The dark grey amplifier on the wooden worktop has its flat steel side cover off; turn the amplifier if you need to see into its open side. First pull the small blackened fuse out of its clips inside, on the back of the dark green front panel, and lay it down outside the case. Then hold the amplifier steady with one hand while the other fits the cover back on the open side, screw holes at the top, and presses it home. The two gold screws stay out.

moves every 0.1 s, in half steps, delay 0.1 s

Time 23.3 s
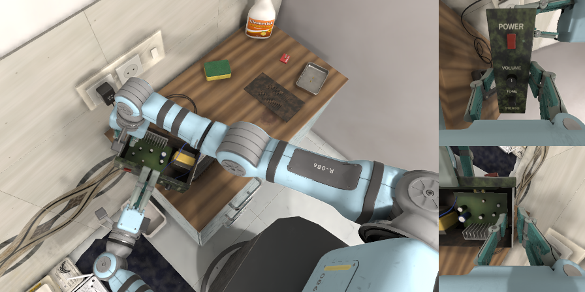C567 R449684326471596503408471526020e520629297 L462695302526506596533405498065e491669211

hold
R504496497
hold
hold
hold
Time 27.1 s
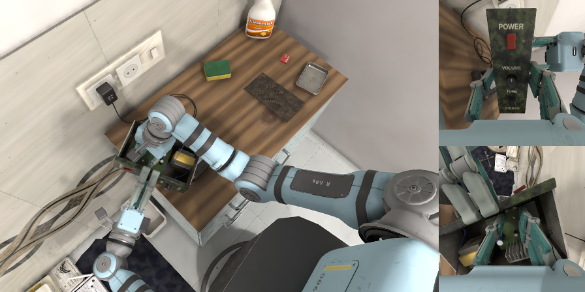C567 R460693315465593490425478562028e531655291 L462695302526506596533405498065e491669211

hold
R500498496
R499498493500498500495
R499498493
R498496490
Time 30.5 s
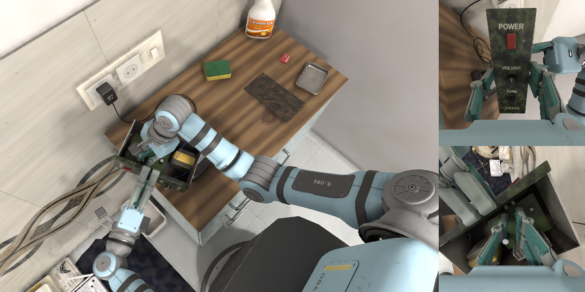C567 R462693317462592490437482575013e533657291 L462695302526506596533405498065e491669211

hold
hold
R499498497502496501514 L501498498500500500500
R498498495504490500500
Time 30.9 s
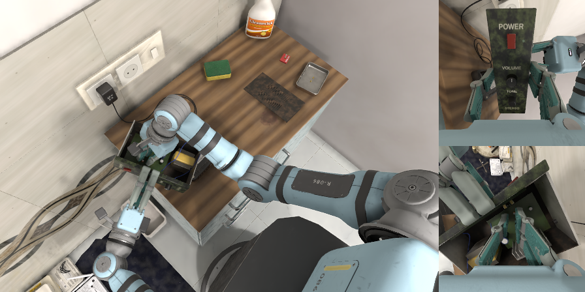C567 R462693317462592490436482575014e532656292 L462695302526508596533406499065e491669211

R495496493507482499500
R493496492509478500500
R495496493506482501500
R497496494504488500500
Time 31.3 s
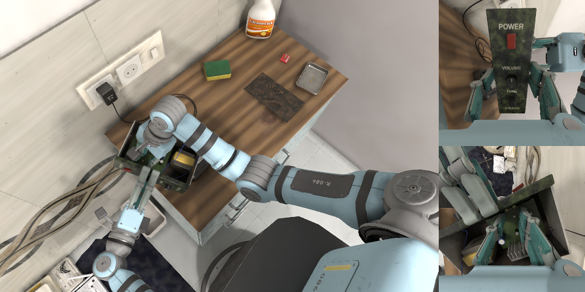C567 R460693315464593490426479564027e531655291 L462696302526508596533406499065e491669211

R497496494
R497498492502498501496
R500498491
R500498491
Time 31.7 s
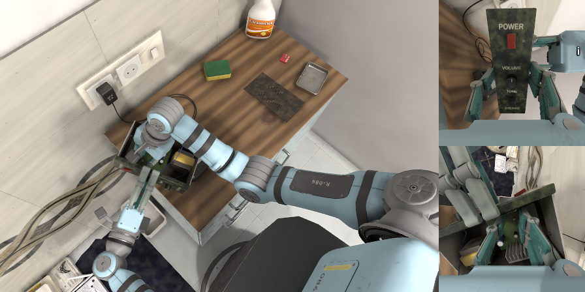C567 R459693314464593490424478561023e530655290 L462696302526508596533406499065e491669211

R498498490
R499498488
hold
hold
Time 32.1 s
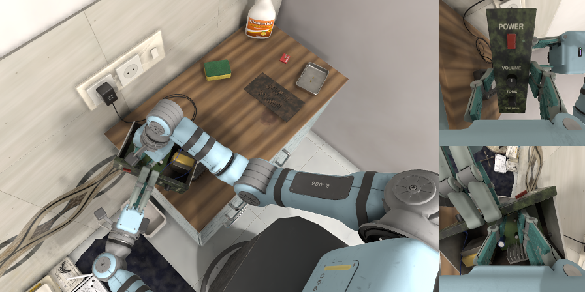C567 R459693313464593491424477561023e530655289 L462695302525508596534406499065e491669210

hold
R499498493497500501490
hold
hold
hold
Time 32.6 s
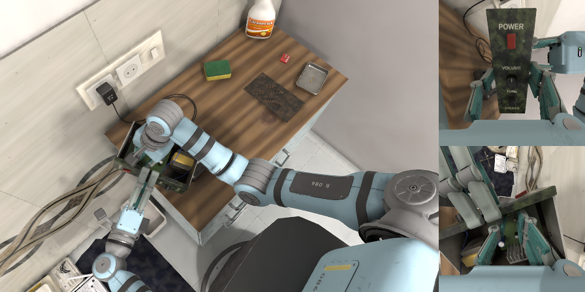C567 R459692313464593490425477562018e530655289 L462695302525508596534406499065e491670210

hold
R502500492498498499492
hold
hold
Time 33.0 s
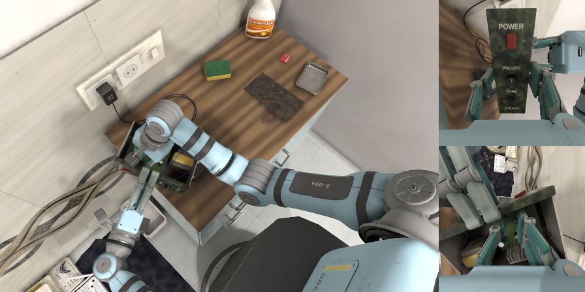C567 R459693313464593491425477562018e530655289 L462696302525508597533406499065e491670210

hold
R501498494497500501500
R503498495
R504500497497502501500
R504500500497504501500
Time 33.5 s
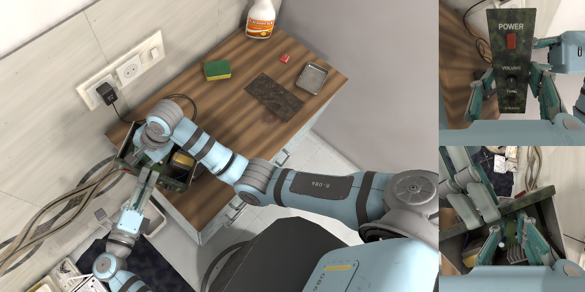C567 R459692313464593490426478563018e530655289 L462695302525508596534406499065e491669210

R505500503496508500500
R507500504496510500500
R506500505498510499500
R505500507498508499500
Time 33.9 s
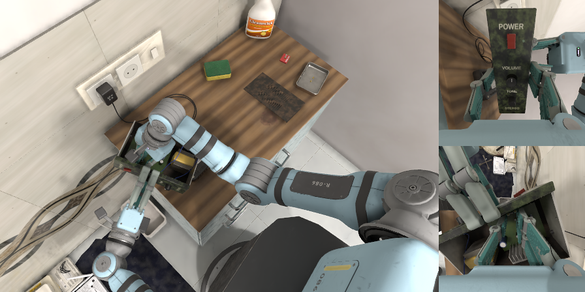C567 R460693314463592490430479568017e531656290 L462696302526508596533406499065e491669211

R507500508497508501500
R508502511497510501500
R508502511498510499500
R507500513501510498500
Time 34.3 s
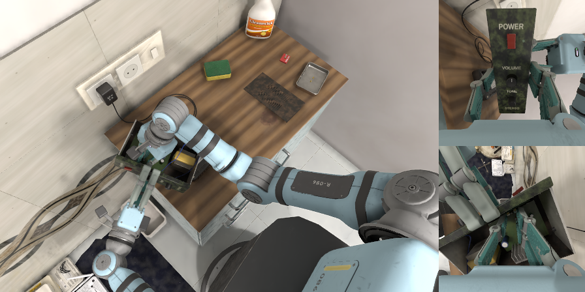C567 R461693315462592489434482573018e532656291 L463696303527509596533406499065e490668212

hold
R505502512503504499500
R506502510503504499500
hold
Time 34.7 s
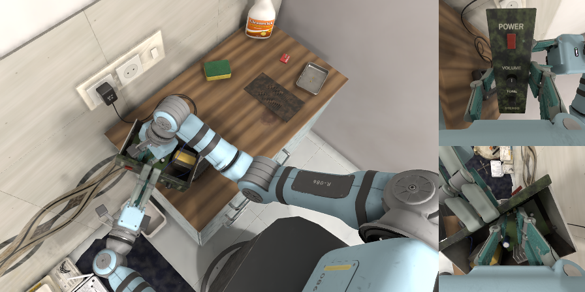C567 R461693315462592488436483575018e533657291 L463695304527509596533406499065e490668212

hold
hold
R505500512504504497500
R505502512503506499500
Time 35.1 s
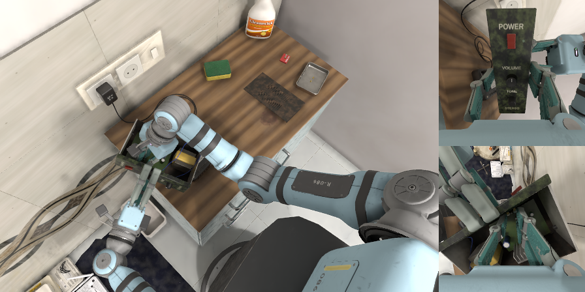C567 R461693315462592489437483575018e532656291 L463696304527509596533406499065e490668212

R507502513503506499500
R509502514503508499500
R509502514503510499500
R509502514503510499500
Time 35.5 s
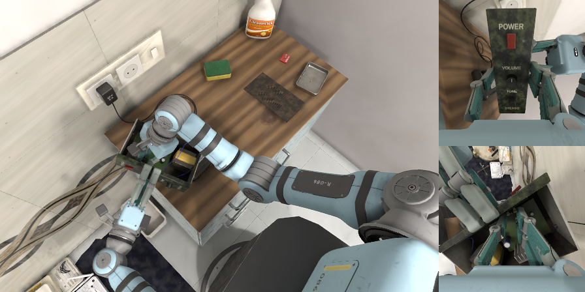C567 R461693316461591489439484578018e533657291 L463695304527509596533406499065e490668212

R509504514504508497500
R507504513504506497500
R507502513504506497500
hold
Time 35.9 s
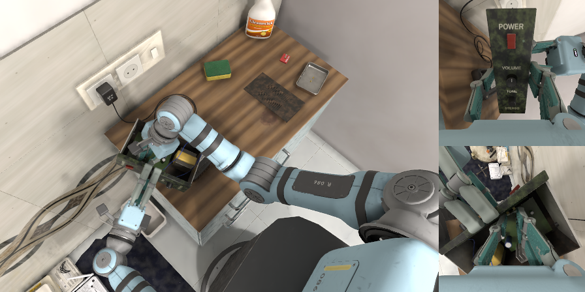C567 R462693316460591489442485580018e533658291 L463696304527509596533406499065e490668212

hold
hold
R507502513504504497500
R509504514504506497500
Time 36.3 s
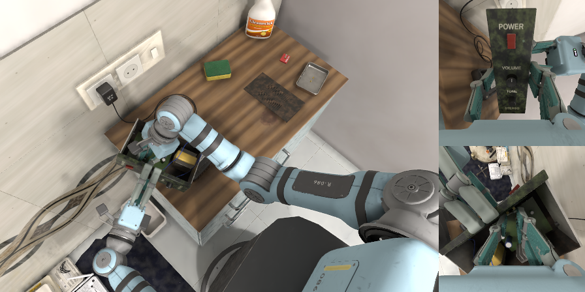C567 R462693316461591489443485580018e533657291 L463695304527509596533406499065e490668212

R511504514503508499500 L494496486
R510502512503508499500
R505500503500506500500
hold
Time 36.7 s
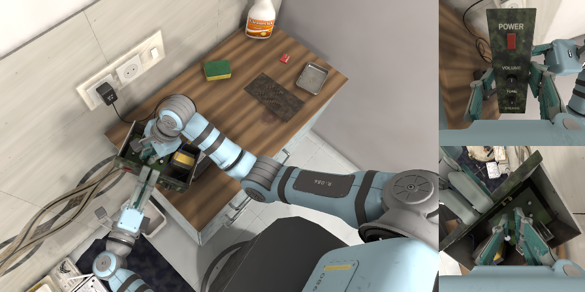C567 R463694318461591491446485583010e535658292 L462696302525508596533406499065e491669211

hold
R499498497502494501517 L501498498500500500500
R497498494504488500500
R493498492506482501500
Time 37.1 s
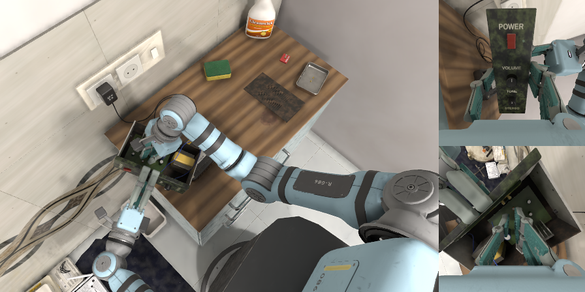C567 R463694318461591490445485582013e534658292 L462696302525511596534406502065e491669211

R491498491507476499500
R489498490507474499500
R489498490508474502500
R492498494506480501500
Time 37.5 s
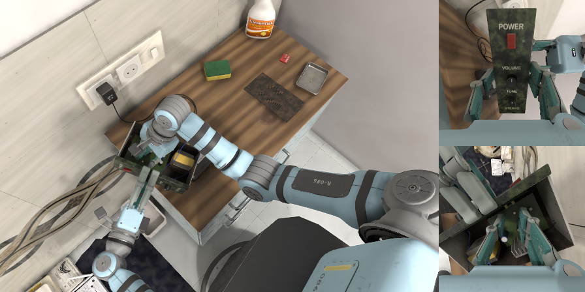C567 R461694316463592488431481570027e532655292 L462696302525510596534406501065e491669211

R497498494504486500500
R497496492504492500500
R498496490502498501496
R498498490
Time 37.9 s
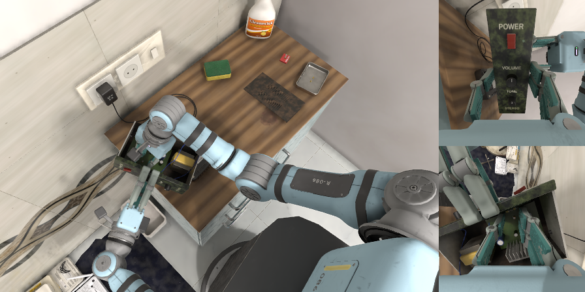C567 R459694315464592488425478562027e531655291 L462696302525510596534406501065e491669211

R500498491
R499498493
L503496499
R500498496
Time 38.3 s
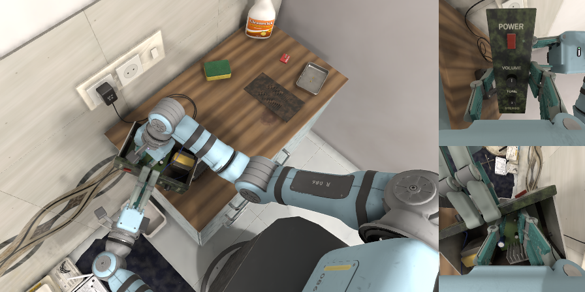C567 R459694314463592488425478562023e531655290 L462696302525510596534406501065e491669211

R502498496500500500488
hold
hold
hold
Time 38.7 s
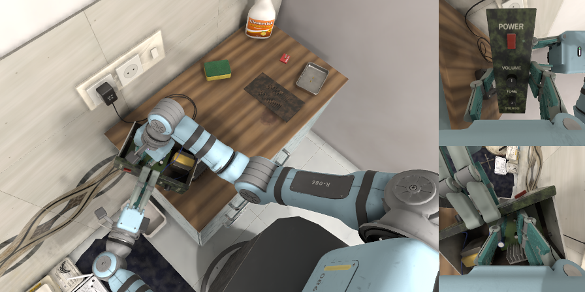C567 R459694314463592489425478562018e531655290 L462696302525510596534406501065e491669211

R502498496497500501492
R504498502497504501500
R505500507496510500500
R508500511496512500500
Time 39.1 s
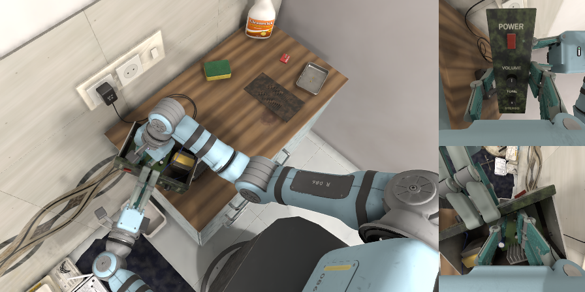C567 R459694314463592488427479565017e531655291 L462696302526510596534406501065e491669211

R510500512496512500500
R509502509496510500500
R505500507497508501500
R504500502500506500500
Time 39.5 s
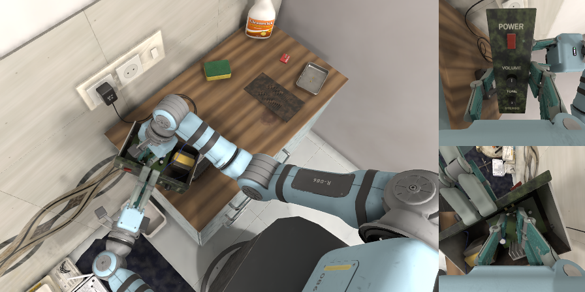C567 R461694317462592488432481571017e533656293 L462696303525511596534406501065e491669211

R503500499500502500500
hold
hold
R503490499
